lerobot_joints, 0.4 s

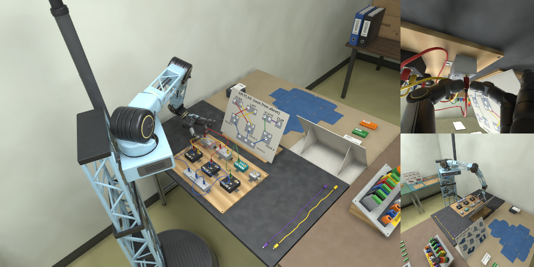R joints -52 90 24 71 104 -75 -104, 471 497 71, 48 -57 -67, 77 64 0, 9, tips 0 -18 158, 30 118 163, 0 15 160, -30 120 161. Torso joints 848. Camera 100 -960 1393, 17 74 -66, 94 -32 -11
{"j1.pos": -51.5, "j2.pos": 90.4, "j3.pos": 23.9, "j4.pos": 71.2, "j5.pos": 104.4, "j6.pos": -75.1, "j7.pos": -103.8, "grip.pos": 6, "thumb_x.pos": 0.0, "thumb_y.pos": -17.8, "thumb_z.pos": 157.9, "index_x.pos": 30.3, "index_y.pos": 118.1, "index_z.pos": 162.7, "middle_x.pos": 0.0, "middle_y.pos": 15.0, "middle_z.pos": 159.8, "ring_x.pos": -30.3, "ring_y.pos": 120.1, "ring_z.pos": 161.2, "t1.pos": 847.9}

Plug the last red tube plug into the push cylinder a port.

{"j1.pos": -48.4, "j2.pos": 88.2, "j3.pos": 25.0, "j4.pos": 75.6, "j5.pos": 102.9, "j6.pos": -70.1, "j7.pos": -103.5, "grip.pos": 9, "thumb_x.pos": 0.0, "thumb_y.pos": -19.8, "thumb_z.pos": 158.1, "index_x.pos": 30.3, "index_y.pos": 124.9, "index_z.pos": 156.8, "middle_x.pos": 0.0, "middle_y.pos": 17.7, "middle_z.pos": 160.0, "ring_x.pos": -30.3, "ring_y.pos": 125.1, "ring_z.pos": 157.2, "t1.pos": 848.1}
